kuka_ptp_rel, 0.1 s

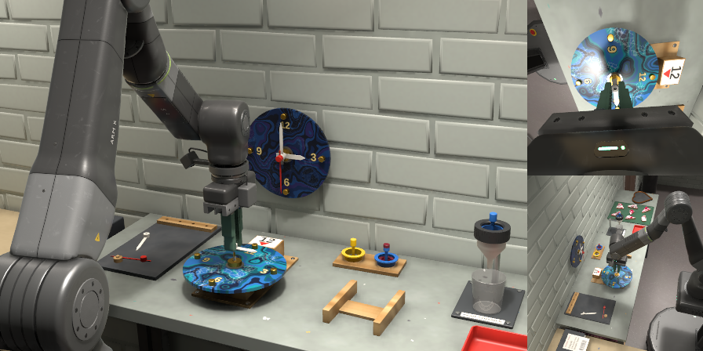R joints -10 40 90 0 51 100, 548 21 93, 0 0 -100, 100 0 0, 12. Torso joints 482. Base. Camera -513 -598 649, 84 44 -33, 45 -89 -4

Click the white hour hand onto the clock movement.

PTP_REL {A1 -0.07, A2 0.33, A3 0.14, A4 0.00, A5 -0.47, A6 0.07}
GRIP(0.0)
